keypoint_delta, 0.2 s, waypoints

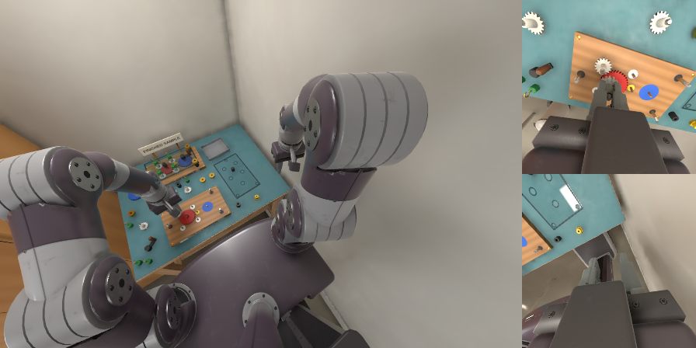R 85 520 350, 1 100 0, 97 -1 26, 36. L -344 672 246, -1 100 1, 79 1 62, 13. Base. Camera 766, 0 85 52, 100 0 0

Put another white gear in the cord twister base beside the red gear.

R500500500500500500500500500 L548510487491500493512500508 B500500500
